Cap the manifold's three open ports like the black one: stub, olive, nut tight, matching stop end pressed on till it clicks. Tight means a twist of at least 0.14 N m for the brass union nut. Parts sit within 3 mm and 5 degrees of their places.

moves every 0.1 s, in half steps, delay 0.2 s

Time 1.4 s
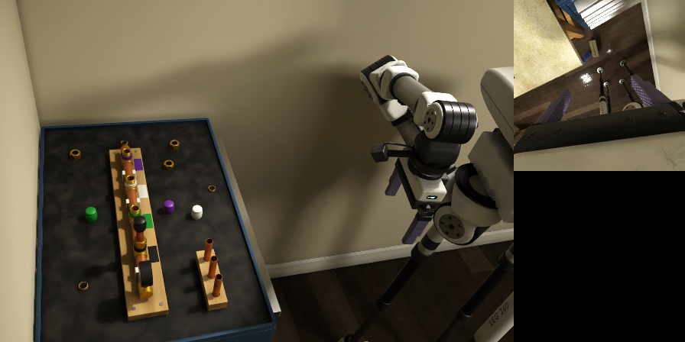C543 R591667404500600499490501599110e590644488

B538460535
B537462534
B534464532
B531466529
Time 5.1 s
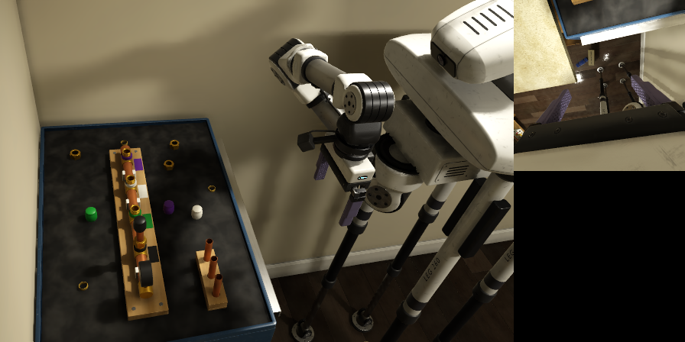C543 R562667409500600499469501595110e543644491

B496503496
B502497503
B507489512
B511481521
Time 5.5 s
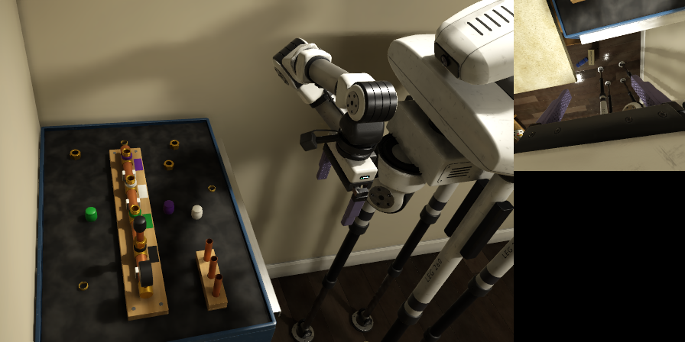C543 R564667409500600499469501595110e544644491

B513474527
B515470531
B515471531
B513476526
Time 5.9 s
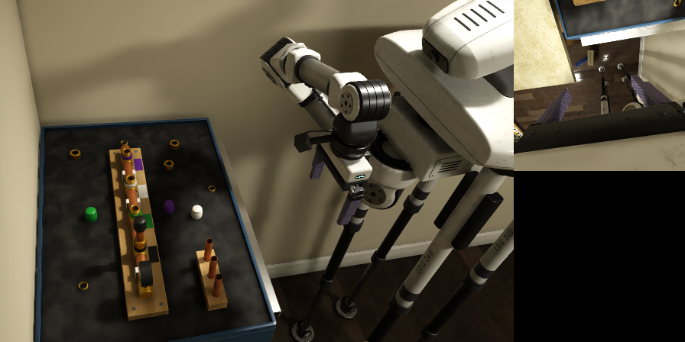C543 R560667410500600499462501593110e535644490

B508485517
B505493509
B509493513
B521485527
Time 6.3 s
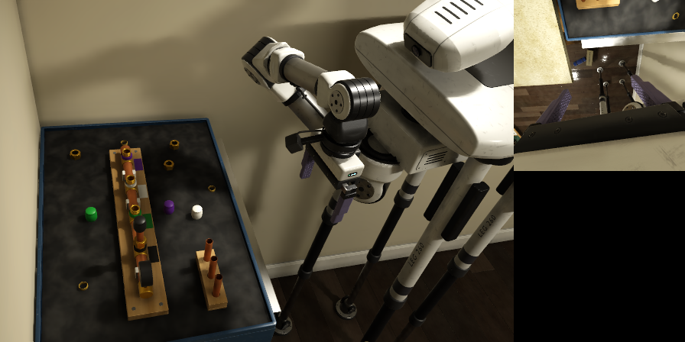C543 R557667410500600499457501590110e527644488

B531477541
B534475544
B528479537
B515488521
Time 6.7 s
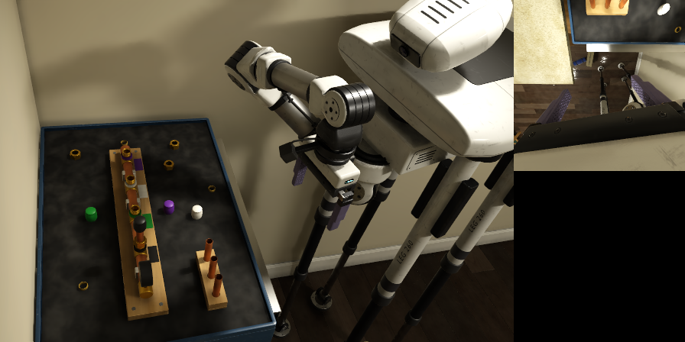C543 R550668401500600499446501584110e514644477

hold
hold
hold
hold
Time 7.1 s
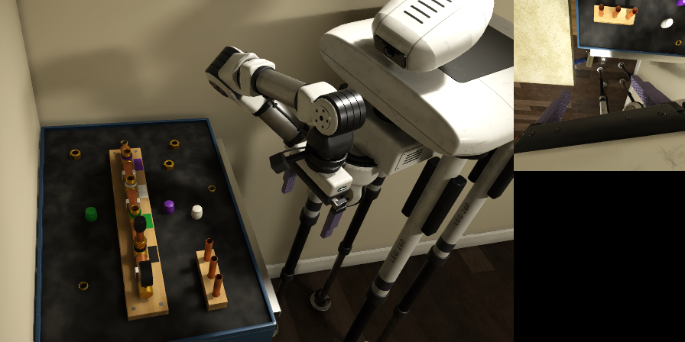C543 R550667400500600499444501583110e509644473

hold
hold
R498502499500502500460
R486514496500510500460
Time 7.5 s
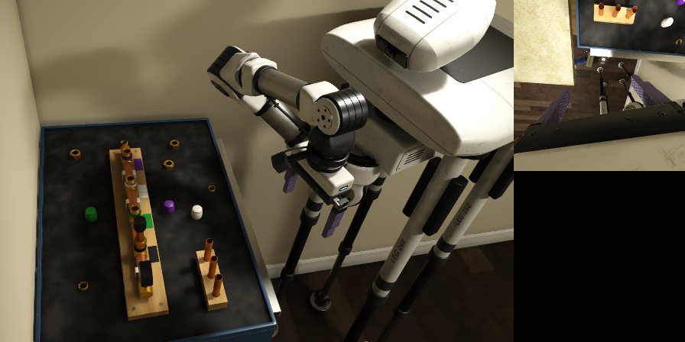C543 R550667400500600499445501583110e510644473

R473526491502520501460
R462536487502528501500
R454542485500534500500
R452546485500536500460
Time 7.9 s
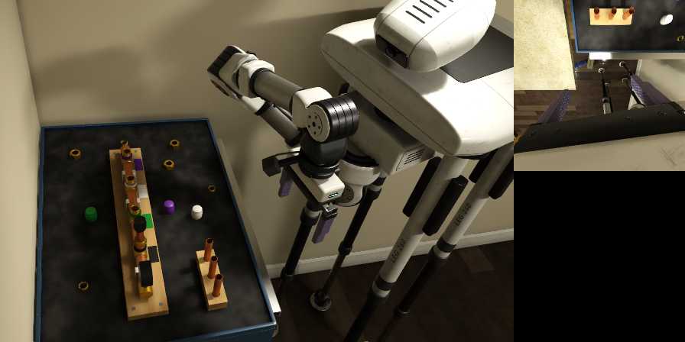C543 R545673398500600500456500590094e509645475

R450546484499536502463e494516510
R453546483499536502500e483528499
R453546483500538500500e487522501
R451546482500538500500e495510507
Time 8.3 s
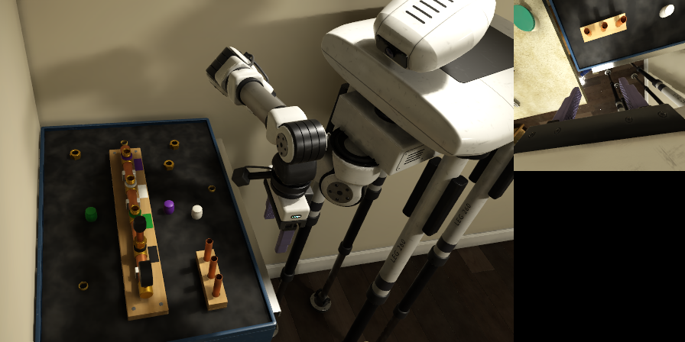C543 R533684394500600501486500599063e508649477

R452544485499536502500e496510505
R452544485499536502500e482532497
R450546484499536502500e479536493
R453548483499536502500e486524496
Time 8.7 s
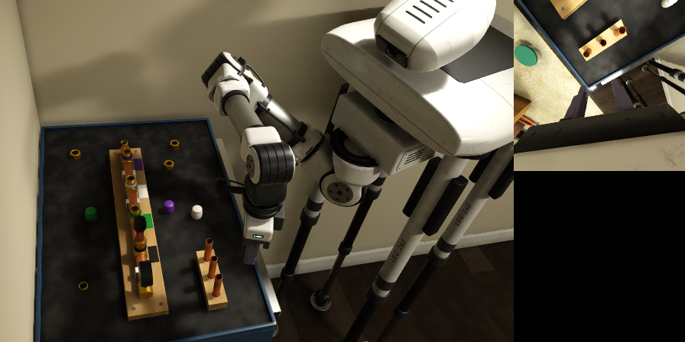C543 R524693391500600501511499599043e505653477

R459546485500536500500e494512500
R472542490500530500500
R483536493499524502500
R494522498
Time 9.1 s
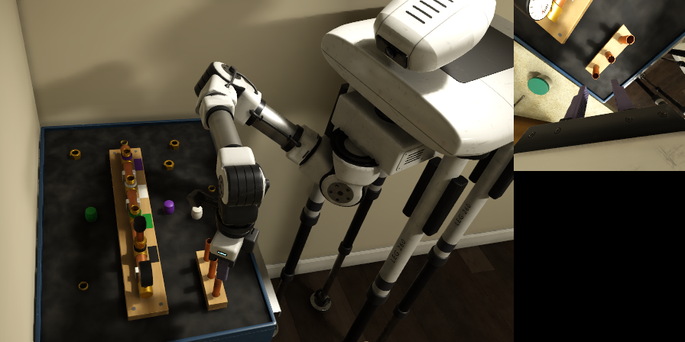C543 R514704387500600501538499593043e503657476

hold
R500500500498500499500
hold
R499502502500500500500
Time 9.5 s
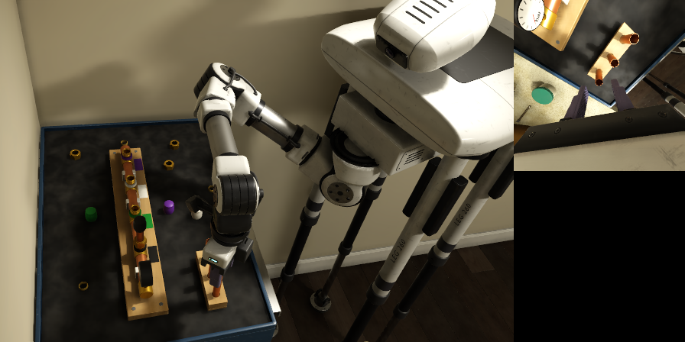C543 R514706387500600500541500591043e503657477

R497510503
R495520502
R497530501
R500532500
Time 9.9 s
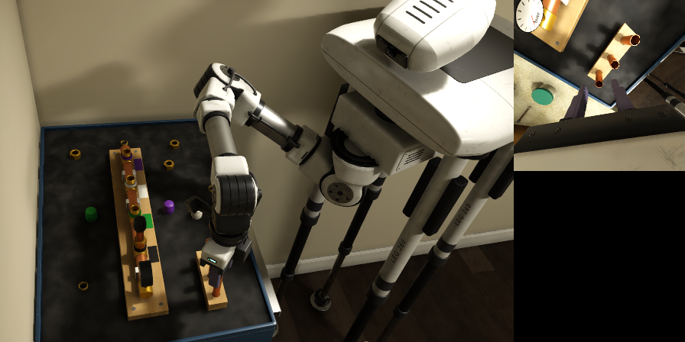C543 R513708388500600500541500591043e503659477

R500528500499500502500
R500524500
R500514500
hold
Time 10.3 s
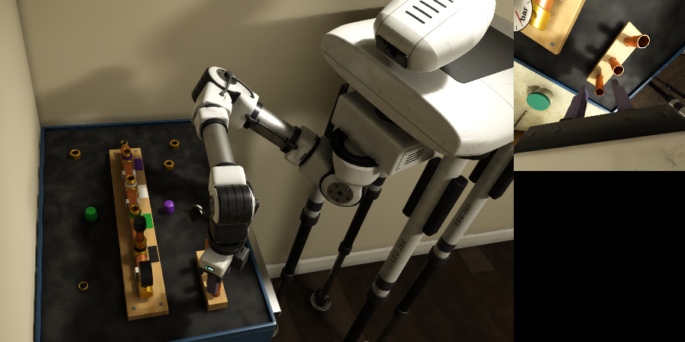C543 R513714388499600500541501591043e502661477

hold
R500500500500500500460
R500500500500500500460
R500500500500500500460
hold
R500500500500500500461
hold
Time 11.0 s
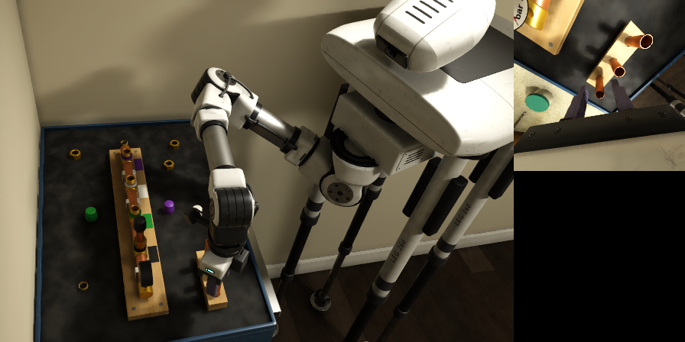C543 R513715388499600500541501591024e502661477

hold
hold
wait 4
R500480500
R500456500
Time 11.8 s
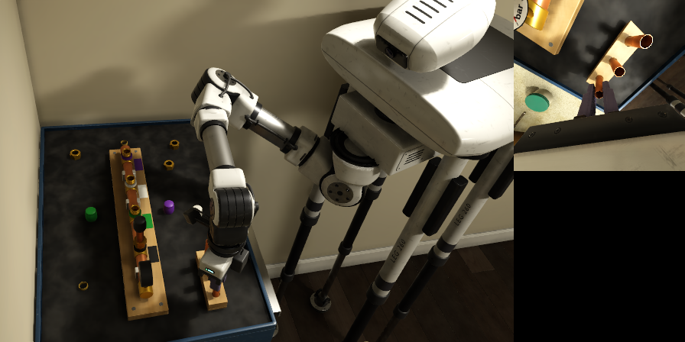C543 R513714388499600500541501591013e502661477

R499428502
R496410505500498500500
R483404515
R469408528501498498500
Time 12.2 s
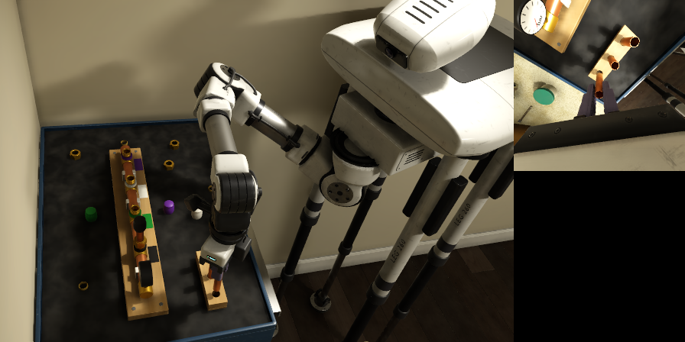C543 R512698388499600499540501591013e504656477

R448432548501498498500
R431462562500498500500
R422490569500498500500e513518553
R419508570502498501500
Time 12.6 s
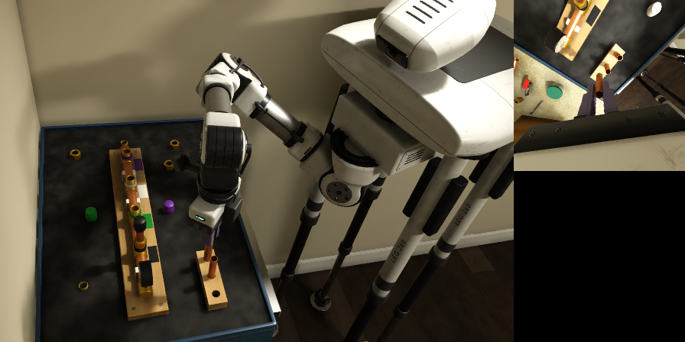C543 R502685397500600499539501592013e507655484

R421516571502498501500
R421520571e510526543
R421520571e524500542
R422520569500498500500e523498538
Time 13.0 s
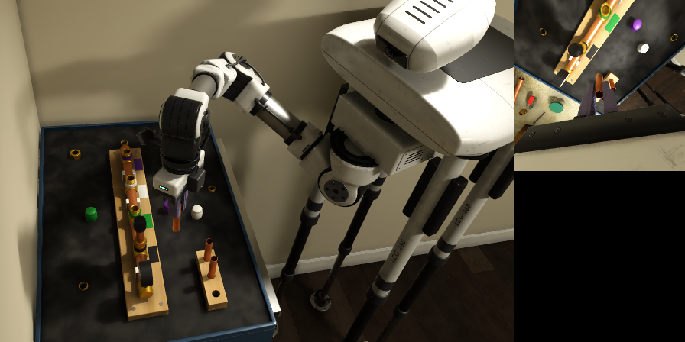C543 R484688413500600499538501592013e509660495

R423518566
R430520560
R453526541501498503500
R478530521
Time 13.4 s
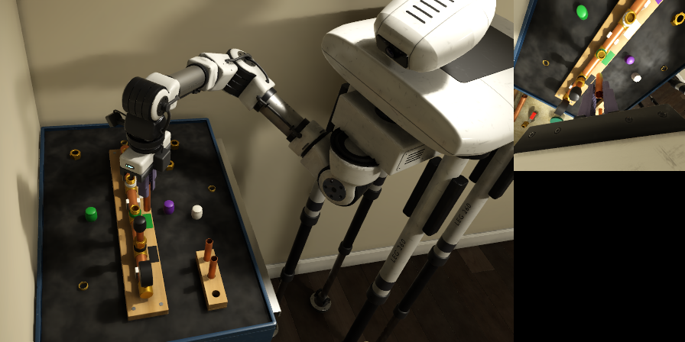C543 R466693428500600499537501593013e512662501

R492520508
hold
hold
hold
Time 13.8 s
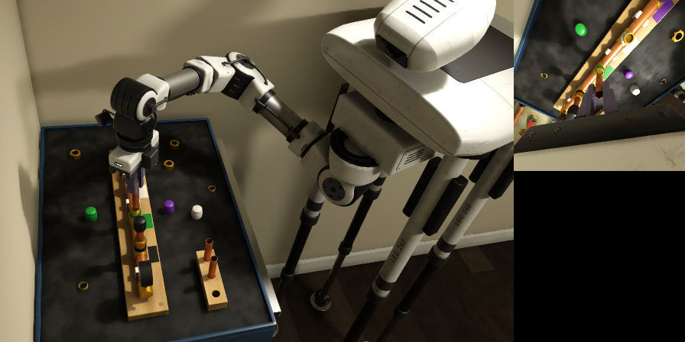C543 R464696430499600500536501593013e512665503

hold
R497508503
R495518507
R496522505
R499520502
R500520500e503500503
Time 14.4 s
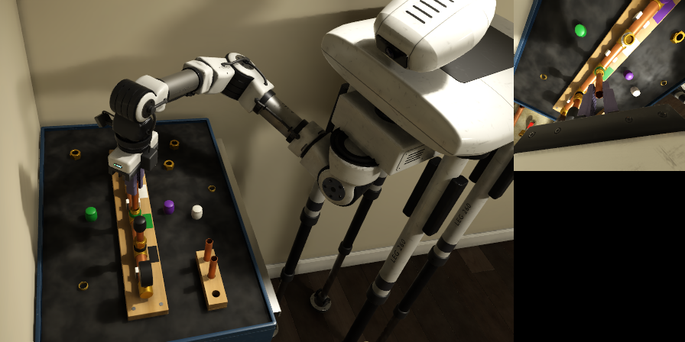C543 R464699431499600500536501593013e512666503

R500518500e507492505
R500510500e504492502
hold
hold
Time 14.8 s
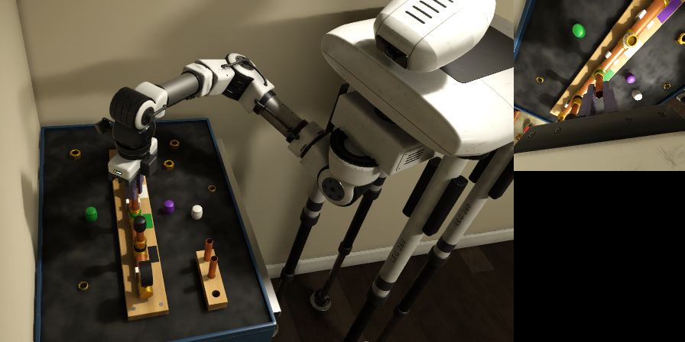C543 R464702431499600500536501593013e513666504

R500502500501500498530
R500500500
hold
hold
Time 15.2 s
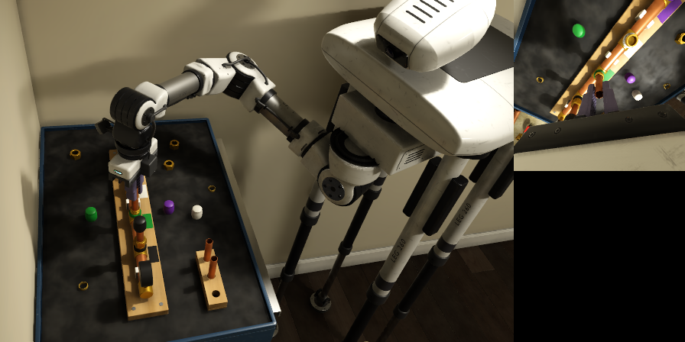C543 R464702431499600500536500593013e513665504

hold
hold
hold
R500482500
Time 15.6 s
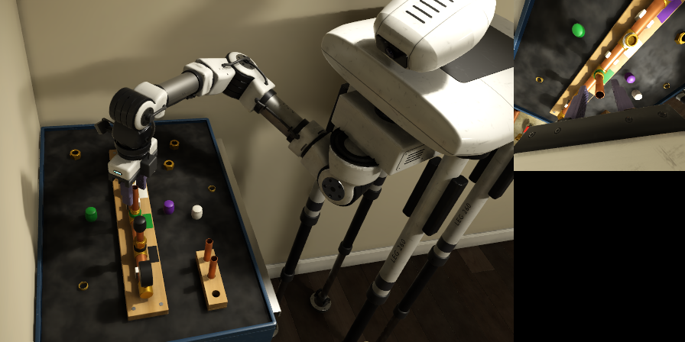C543 R464702431499600500536500593043e513665504

R499462497
R495440487
R489430474
R478460450
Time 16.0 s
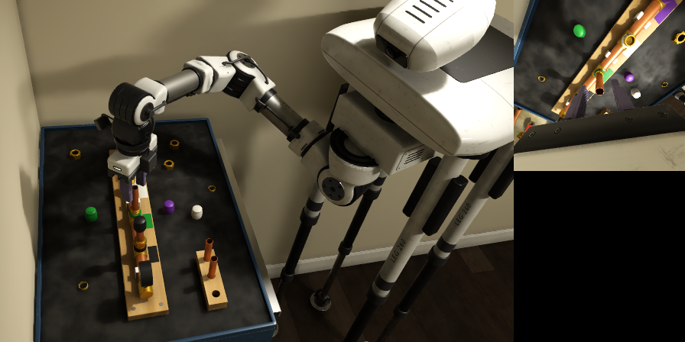C543 R463695430499600500536500593043e512662501

R469502429
R466536421
R467556423
R469564429
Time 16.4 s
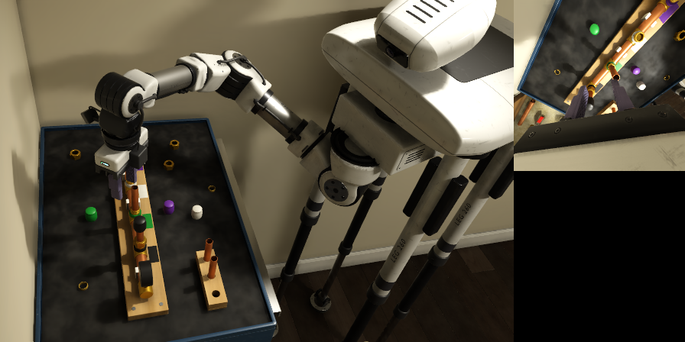C543 R458691418500600500536500593043e506660488

R469568429
R469568429
R470568431
R472566437
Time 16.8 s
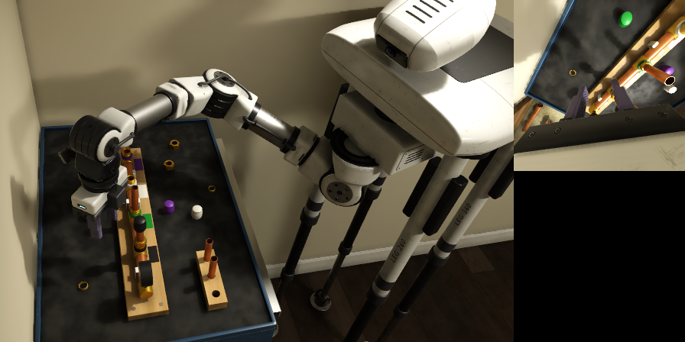C543 R452705402500600500536500593043e499667475

R475562444
R483552463
R492538482
R498520495
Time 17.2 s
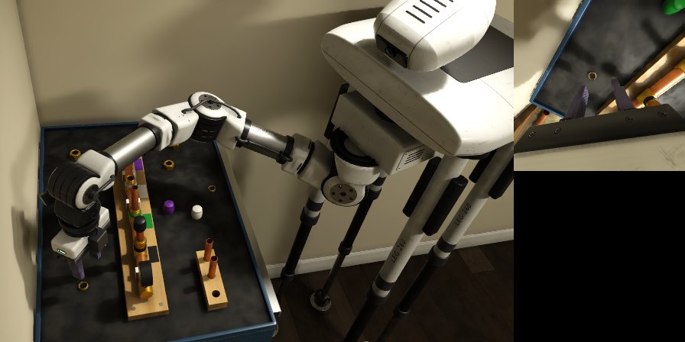C543 R446719389500600500536500593043e495673464

hold
R500500500
hold
R499502502
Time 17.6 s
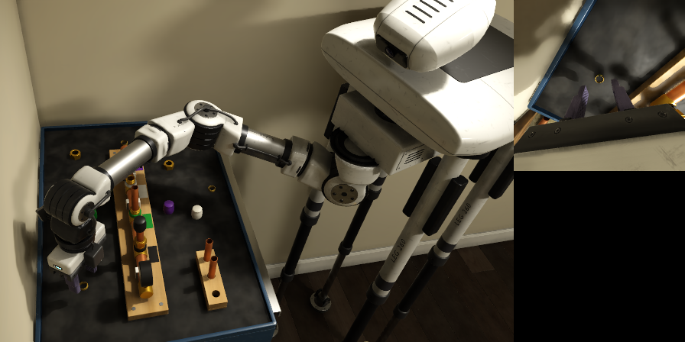C543 R445722388499600500536500593043e495674463

R497516503
R494530504500502500500
R495534502
R499530502
R499518502
